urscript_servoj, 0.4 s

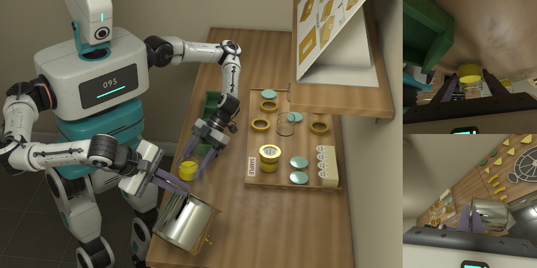R joints 97 30 -72 62 114 -75 -152, 630 -70 301, 21 68 -70, 20 -73 -65, 6. L joints 5 72 -23 127 100 -57 -55, 326 164 27, 6 -71 -71, 100 8 0, 78. Torso joints 370. Base. Camera 1497 -656 1290, -63 47 -61, 61 80 -1
servoj([1.6904, 0.5170, -1.2590, 1.0786, 1.9847, -1.3171, -2.6611]) # right
rq_move(243) # right
servoj([0.0786, 1.2530, -0.3957, 2.2187, 1.7516, -0.9917, -0.9549]) # left
rq_move(99) # left
set_torso([0.370])
set_base([0.000, 0.000, 0.0000])

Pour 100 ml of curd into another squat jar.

servoj([1.6918, 0.5216, -1.2562, 1.0834, 1.9884, -1.3169, -2.6589]) # right
rq_move(255) # right
servoj([0.0757, 1.2564, -0.3946, 2.2213, 1.7506, -0.9892, -0.9533]) # left
set_base([0.000, 0.000, 0.0004])
